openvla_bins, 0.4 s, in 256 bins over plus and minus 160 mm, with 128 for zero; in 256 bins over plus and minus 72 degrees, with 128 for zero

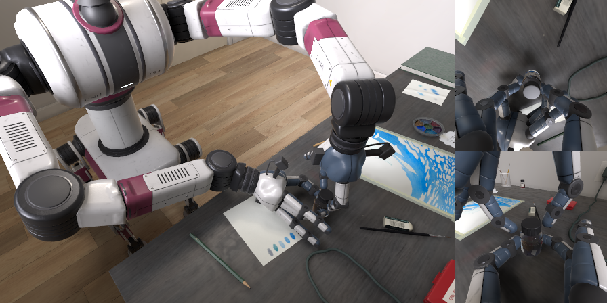R 203 114 623, 95 30 -3, -22 63 -75, 30, tips 0 -25 144, 23 84 143, 0 24 146, -23 87 141. L 214 90 598, 4 71 71, 2 71 -71, 39, tips 0 30 145, 23 -102 129, 0 -27 147, -23 -102 129. Camera 1296, -4 -71 -70

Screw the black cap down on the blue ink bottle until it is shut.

128 128 128 128 128 128 31 128 128 128 128 128 128 128 128 128 128 128 128 125 128 128 128 128 128 50 128 121 128 128 128 128 128 134 128 128 128 128
